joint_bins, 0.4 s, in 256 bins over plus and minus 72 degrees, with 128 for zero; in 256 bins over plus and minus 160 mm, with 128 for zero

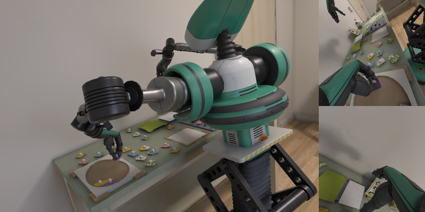R joints 106 25 -78 83 -115 86 -124, 604 -47 1122, 0 0 -100, 100 0 0, 96, tips 15 -12 123, 21 106 124, 4 106 125, -13 107 122, -28 104 102. L joints 64 120 -77 120 135 -55 -76, 293 417 933, -1 0 -100, -52 85 0, 6, tips 15 -36 125, 23 -57 125, 7 -57 126, -10 -41 61, -22 -40 55. Torso joints 255. Base. Camera -552 618 1354, 85 -44 -28, -50 -85 -17

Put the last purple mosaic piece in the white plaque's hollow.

128 127 128 127 128 128 128 255 128 128 128 128 128 128 128 128 128 128 128 128 128 128 128 132 134 116 126 129 112 93 0 128 128 128 128 128 128 128 128 128 128 128 128 128 128 128 128 128 128 128
